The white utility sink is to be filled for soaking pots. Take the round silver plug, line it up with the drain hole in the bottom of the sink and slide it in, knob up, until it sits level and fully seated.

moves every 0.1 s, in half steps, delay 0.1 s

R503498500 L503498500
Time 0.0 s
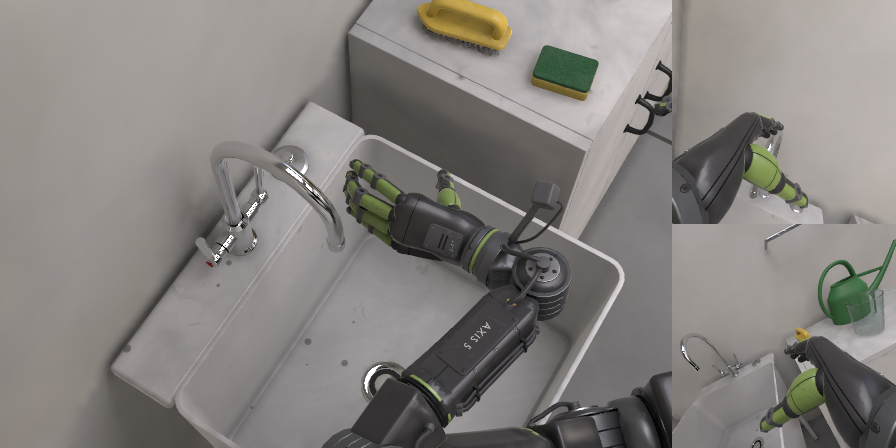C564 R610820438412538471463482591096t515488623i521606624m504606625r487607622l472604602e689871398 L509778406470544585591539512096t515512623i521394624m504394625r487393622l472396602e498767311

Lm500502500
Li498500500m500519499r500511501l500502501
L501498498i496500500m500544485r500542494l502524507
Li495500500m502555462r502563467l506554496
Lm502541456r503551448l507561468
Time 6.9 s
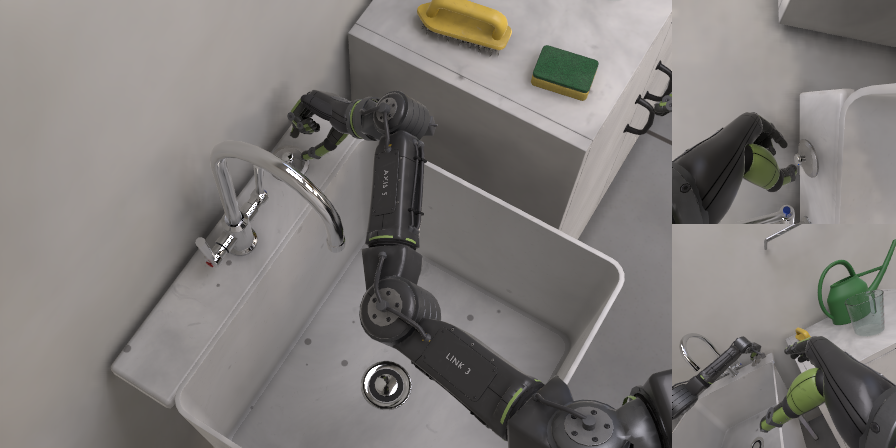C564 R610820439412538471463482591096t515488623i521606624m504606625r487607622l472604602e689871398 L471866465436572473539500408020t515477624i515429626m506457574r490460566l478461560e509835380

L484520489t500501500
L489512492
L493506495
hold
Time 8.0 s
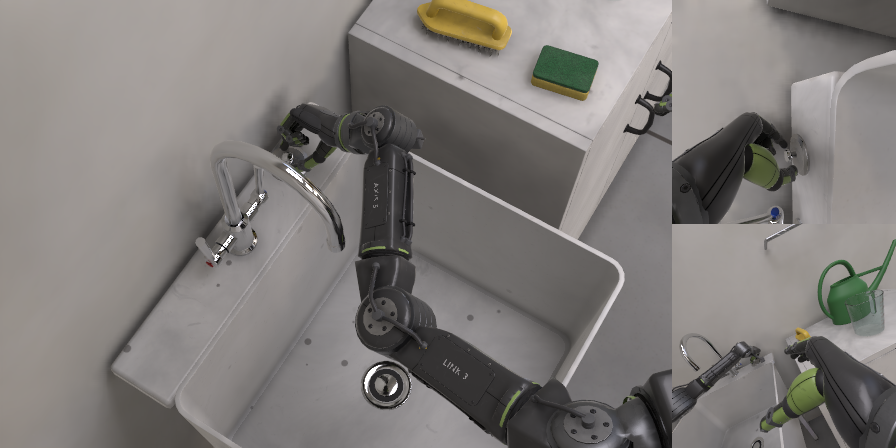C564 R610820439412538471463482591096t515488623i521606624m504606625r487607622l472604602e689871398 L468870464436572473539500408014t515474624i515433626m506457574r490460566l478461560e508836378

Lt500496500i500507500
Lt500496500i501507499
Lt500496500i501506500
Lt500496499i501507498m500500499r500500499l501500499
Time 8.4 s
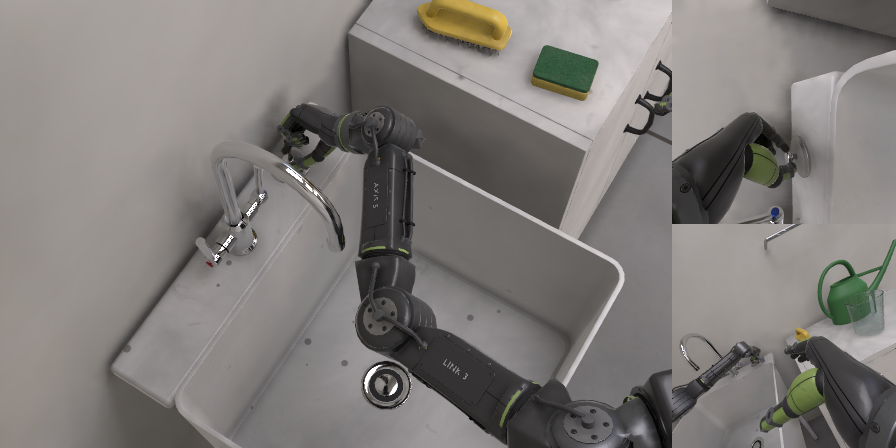C564 R610820439412538471463482591096t515488623i521606624m504606625r487607622l472604602e689871398 L468870464436572473539500408008t515471625i515439626m506457574r490460566l478461560e508836378

Lt501489497i502513496m500500497r500500497l501500497
Lt502483494i503518492
Lt502482494i503517493m500500497r500500497l501500497
Lt502480494i503518494m500500497r500500497l501500497
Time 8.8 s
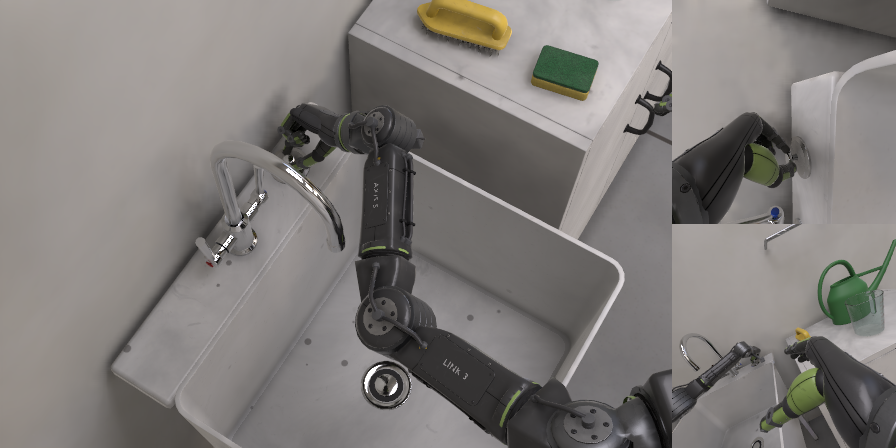C564 R610820439412538471463482591096t515488623i521606624m504606625r487607622l472604602e689871398 L468870464436572473539500408007t515471624i516441625m506456572r490460564l479461557e508836378

Lt502481494i503517494m500500497r500500497
Lt501483495i502515495m500500497r500500497l500500498
Lt501489497i502510496m500500497r500500497l500500498
L502496497t501491498i502509497m500500497l500500498
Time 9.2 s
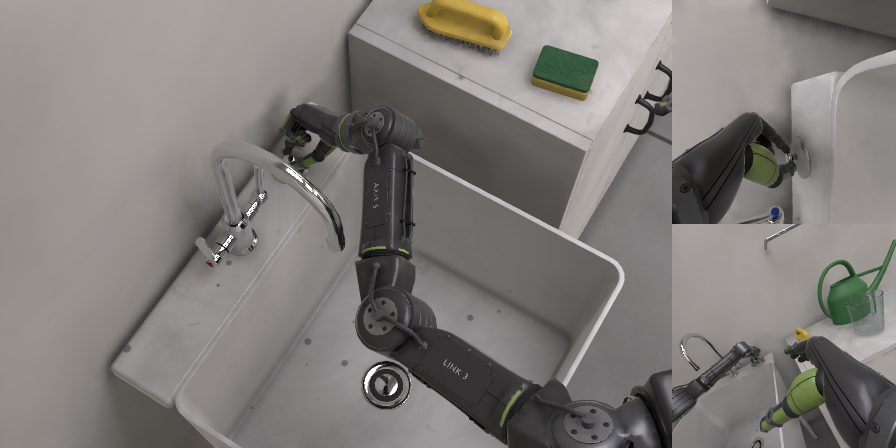C564 R610820439412538471463482591096t515488623i521606624m504606625r487607622l472604602e689871398 L468870464436572473539500408007t515470624i516441626m506456568r490460560l479461554e508836378

L505486496m500500497r500499498l500499498
L512478496m500500497e494488498
L530474492m500499498l500499499
L549476486r499499499l500499499
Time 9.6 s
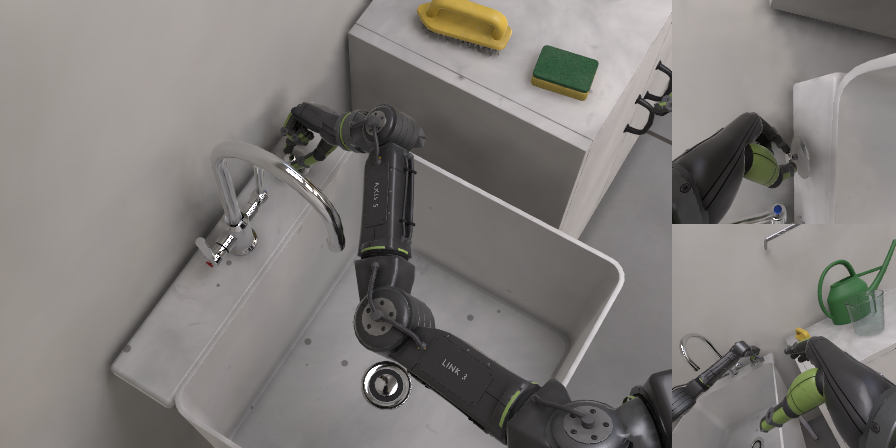C564 R609820439412538471463482591096t515488623i521606624m504606625r487607622l472604602e689871398 L469867464436572473539500408008t515471624i516441626m506456565r490460558l479460552e506835378

L564480471
L568486452t501488497i501511497m500500499r500499499
L564490430t501487496i501512496r500498499l500499500
L553494413498496499500t502485496i502514495
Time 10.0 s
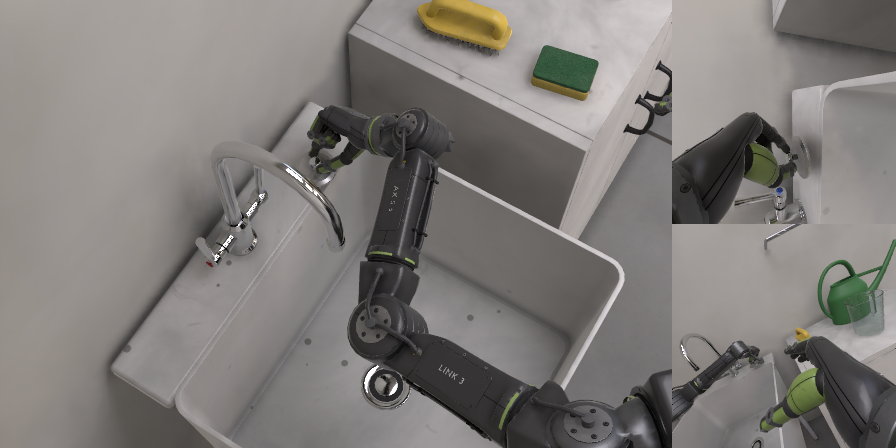C564 R610820439412538471463482591096t515488623i521606624m504606625r487607622l472604602e689871398 L482864456436572474538501408008t515470624i516440626m506455564r490459557l478459551e503838372

L543506403498494499500t502484495i503516494
L536520403498494499500t502482495i503518494
L531540410498492499500t502482494
L526558418498490499500i502517493l500500499e487520452
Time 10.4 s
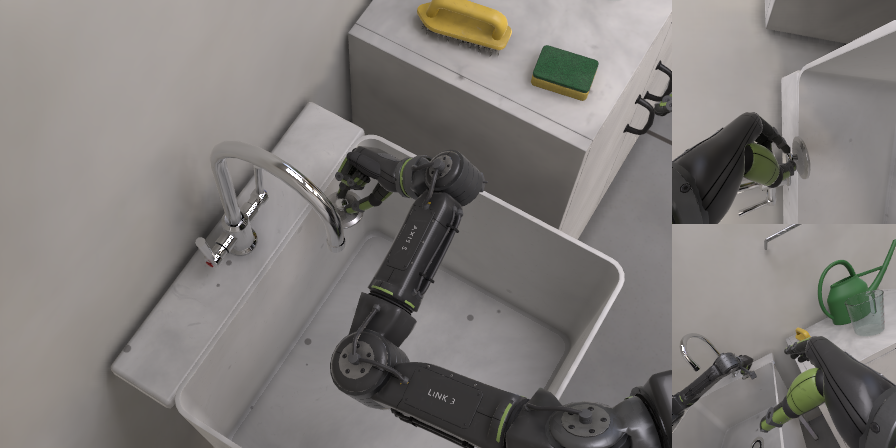C564 R610820439412538471463482591096t515488623i521606624m504606625r487607622l472604602e689871398 L491866437437572472541501409005t516469624i517442626m506455563r490457556l478458551e497842359

L522572427498488499500e493522458
L519580435498488499500e499526463
L518586442498488499500t502486496i502515495r500500499
L515586444500488500500t501491498i501510497
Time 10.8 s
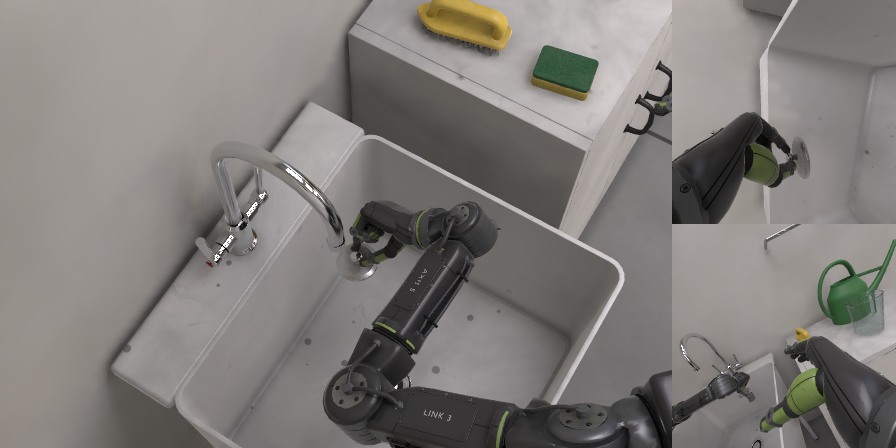C564 R610820439412538471463482591096t515488623i521606624m504606625r487607622l472604602e689870398 L496882422440572467548500413005t516469624i517442626m506455563r490457556l478458551e497847350

L515588444500488500500t501493498i500508497
L516588445498488499500l501500501
L515588447498488499500t501492498r500500501
L514586449500488500500i501508498
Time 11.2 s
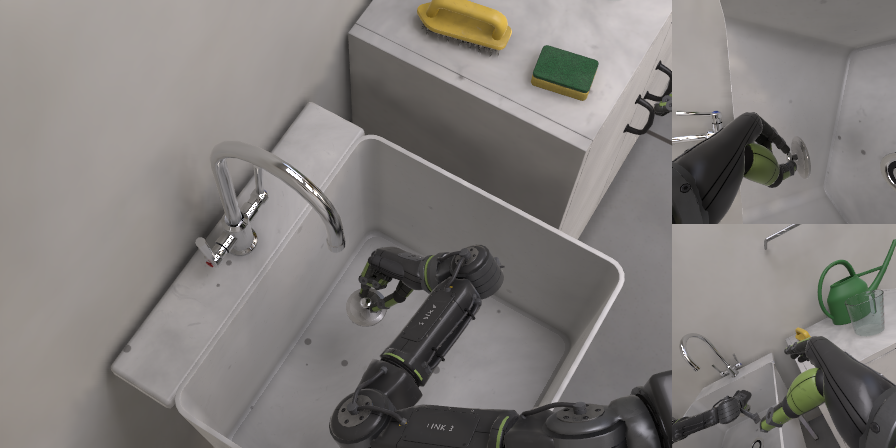C564 R610820439412538471463482591096t515488623i521606624m504606625r487607622l472604602e689871398 L498899411443572462555500417006t516470624i516441626m506455563r490457556l478458550e498853345

L512582452500488500500e515526481
L511576456500490500500e515524486
L510564461500490500500t500491497i501509497
L508552467500492500500t500492498
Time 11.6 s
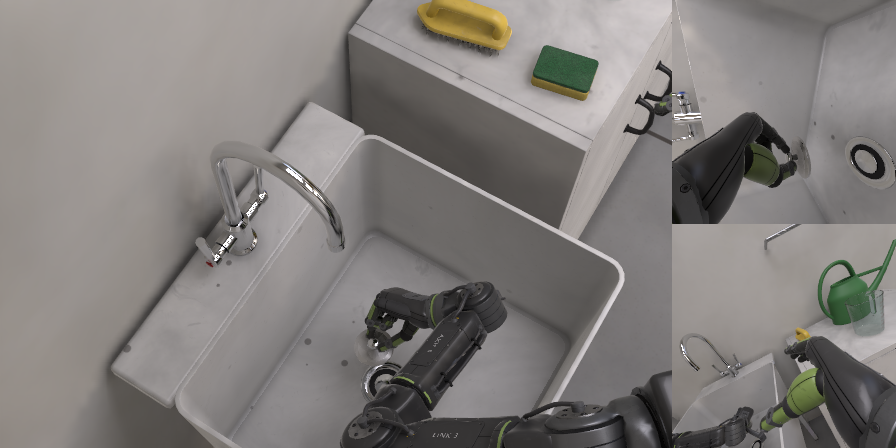C564 R610820439412538471463482591096t515488623i521606624m504606625r487607622l472604602e689871398 L501920400446572456563500422006t516470624i516441626m506455563r490457557l478458551e503860340

L506538477500494500500
L506526485500496500500i501508498
L503510492
hold
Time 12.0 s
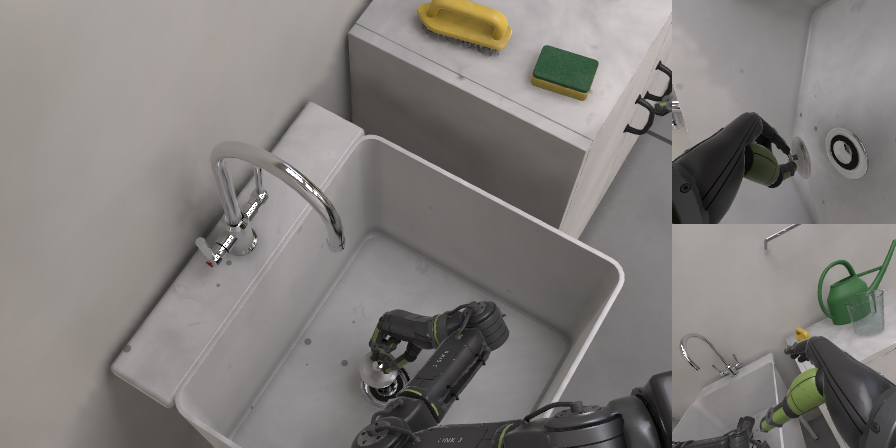C564 R610820439412538471463482591096t515488623i521606624m504606625r487607622l472604602e689871398 L502927395448572454566500425006t516470624i516441626m506455563r490457557l478458551e505863339

hold
L504510498
L508524496
L512538494
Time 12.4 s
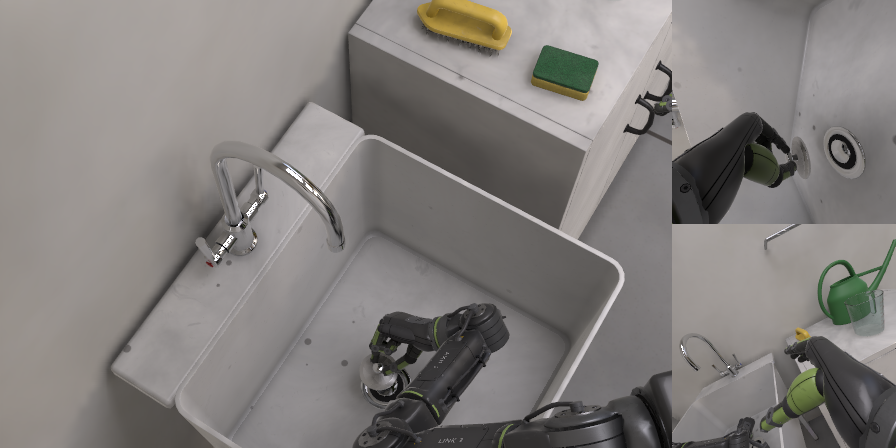C564 R610820439412538471463482591096t515488623i521606624m504606625r487607622l472604602e689871398 L502929395448572454566499425006t516470624i516441626m506455563r490457557l478458551e506864339

L512546496
L512548496
L509544497t500491498i501509497
L505538496t500489497i502511496
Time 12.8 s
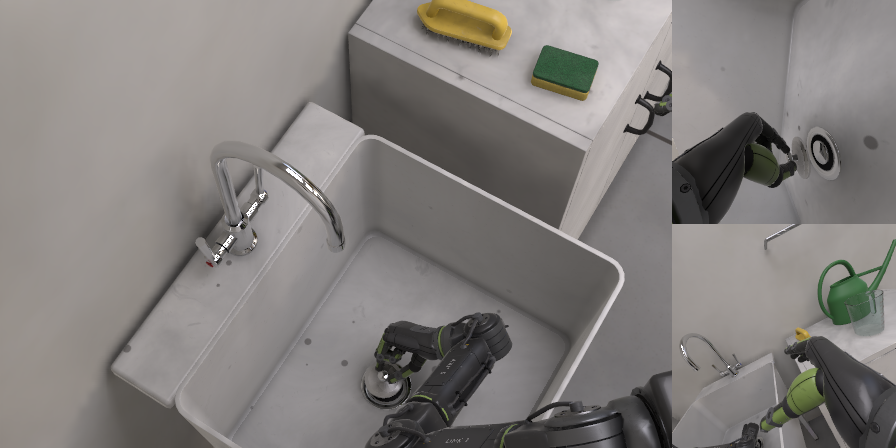C564 R610820439412538471463482591096t515488623i521606624m504606625r487607622l472604602e689871398 L505939394448572454566499425006t516470624i516441626m506455563r490457557l478458551e511869340

L504530498t500492498i501509497
L503520500503500500500e507504507
L500514500i501508498
L500510500
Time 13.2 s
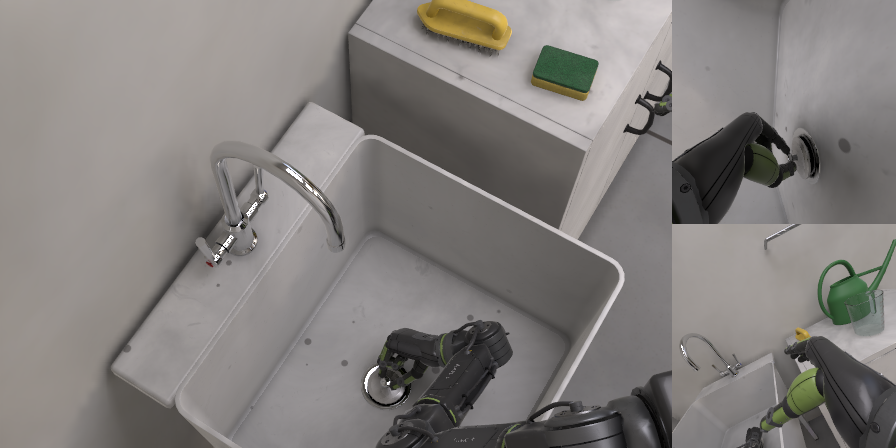C564 R610820439412538471463482591096t515488623i521606624m504606625r487607622l472604602e689870398 L505946394448572454566500425006t515470624i516442626m506455563r490457557l478458551e513870341

L501506498
L501502498
L501502498t502490497i502510496
Lt502488497i502512496r500500499
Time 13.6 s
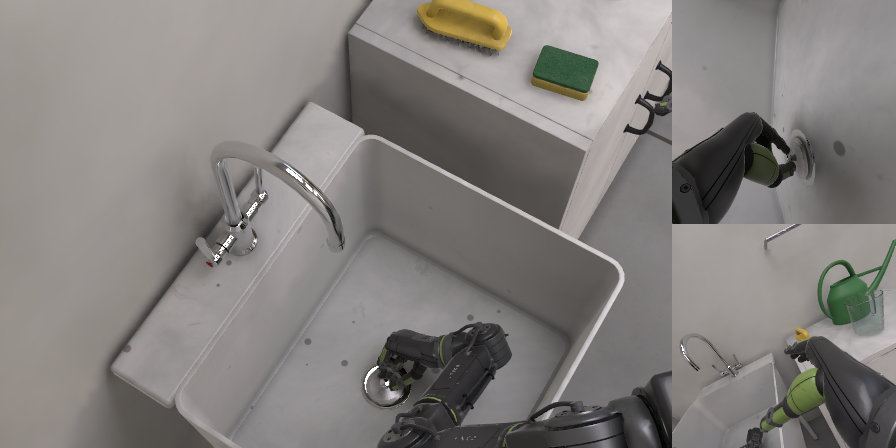C564 R610820439412538471463482591096t515488623i521606624m504606625r487607622l472604602e689871398 L505947394448572454566500425006t514469624i516442626m506455563r490457557l478458551e514870341

Lt503486496i502513495
L500498500t503485496i502514495
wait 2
Lt503485495
Lt502487496i502512496
Lt501495499i501505499
Lt500501500i500499500
Lt500503500i500497500
Lt500504500i499495500
Lt500509500i499488499m500502503r500501502l500502502
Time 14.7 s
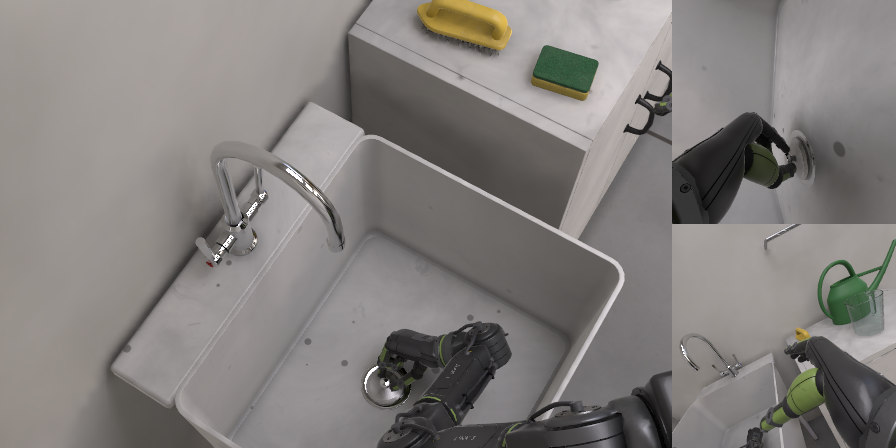C564 R610820439412538471463482591096t515488623i521606624m504606625r487607622l472604602e689871398 L505947394448572454566500425010t514472624i516439626m506455563r490457556l478458551e514870341

Lt500507500i499491500m500503505r500502506l500501503
Lt501502500m500501507r500501505l501502506
Li500499500m500500506
L501490498m500499505r500500502l500500503
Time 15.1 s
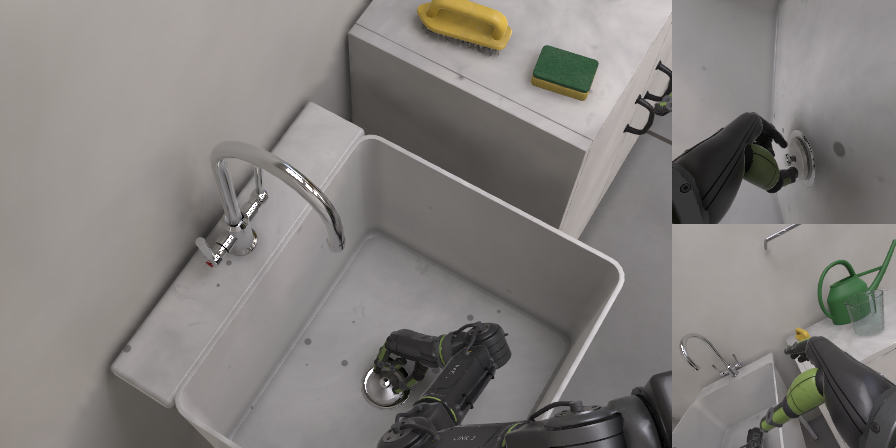C564 R610820439412538471463482591096t515488623i521606624m504606625r487607622l472604602e689871398 L505947394448572454566500425019t515477624i515430626m506457570r490459561l479461557e514870341

L502480497t500499500m500499504r500500502l500500502
L501466496l500500502
L500450497499502502500r500500502
L500432500499504502500r500500502
